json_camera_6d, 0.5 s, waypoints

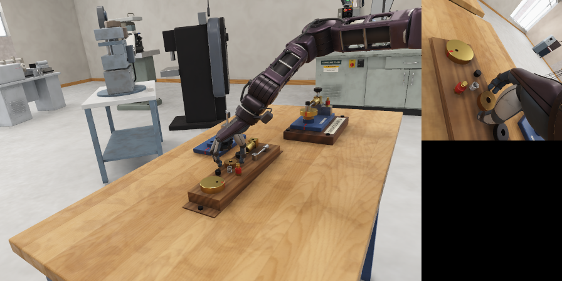R 53 54 793, 10 93 35, -100 10 1, 46, tips 13 10 105, 20 69 106, 5 68 105, -8 34 55, -18 32 50. Camera 379, -10 -93 -35
{"arm": {"position": [0.053, 0.054, 0.793], "rotation": [0.020, 0.346, -0.938, -0.995, 0.098, 0.015], "gripper": 0.046, "thumb": [0.013, 0.010, 0.105], "index": [0.020, 0.069, 0.106], "middle": [0.005, 0.068, 0.105], "ring": [-0.008, 0.034, 0.055], "little": [-0.018, 0.032, 0.050]}}

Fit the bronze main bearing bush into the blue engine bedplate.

{"arm": {"position": [0.053, 0.057, 0.795], "rotation": [0.020, 0.346, -0.938, -0.995, 0.097, 0.015], "gripper": 0.029, "thumb": [0.013, 0.017, 0.105], "index": [0.020, 0.058, 0.106], "middle": [0.005, 0.058, 0.105], "ring": [-0.009, 0.034, 0.055], "little": [-0.018, 0.032, 0.050]}}
